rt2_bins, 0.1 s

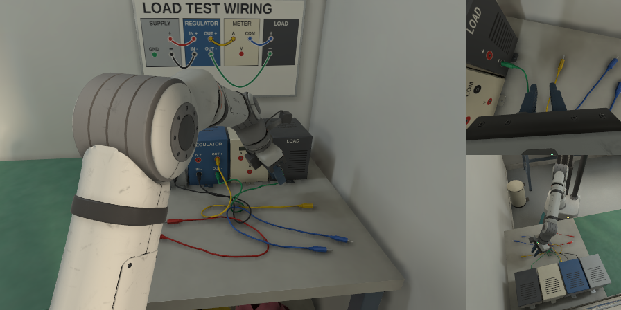R 714 -58 88, 35 -35 -87, -71 -71 0, 22. Base. Camera 54 -167 480, 84 30 -45, 34 -94 1

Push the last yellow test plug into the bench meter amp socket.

0 129 116 122 128 128 107 204 128 128 128
